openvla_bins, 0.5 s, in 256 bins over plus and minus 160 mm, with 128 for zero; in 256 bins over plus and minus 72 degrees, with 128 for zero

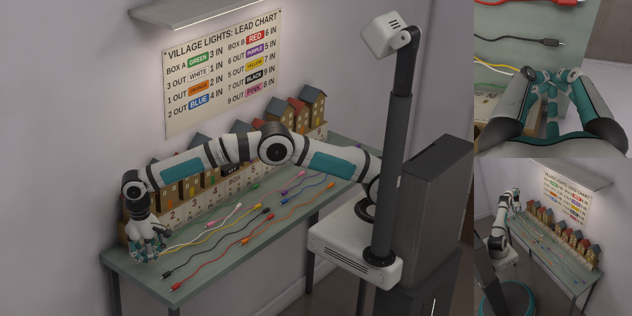R -261 292 2114, 10 86 50, -99 9 5, 11, tips 0 -14 145, 9 -4 143, 9 9 144, -9 11 145, -14 -1 145. Base. Camera 2229, 1 -86 -50

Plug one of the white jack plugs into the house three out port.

128 128 128 128 128 128 0 128 127 129 130 127 129 130 130 130 126 130 130 126 127 129 128 128 128
